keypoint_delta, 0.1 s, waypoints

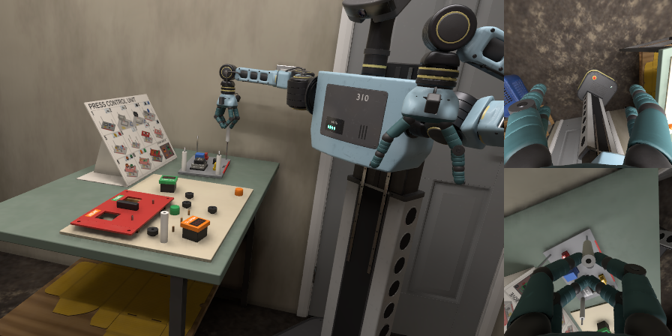R -86 270 1528, 2 100 -2, 86 -3 -50, 10, tips 19 -12 130, 19 14 130, -19 5 127, -19 -5 127. L 298 146 598, 0 100 0, -90 0 43, 112, tips 19 66 131, 19 -66 131, -19 -66 131, -19 66 131. Base. Camera 1237, 3 28 96, 100 -9 0

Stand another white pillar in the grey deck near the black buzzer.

R502508499505499498488500508t500525486i500461473m500473480r500528480 L500500500 B499499500
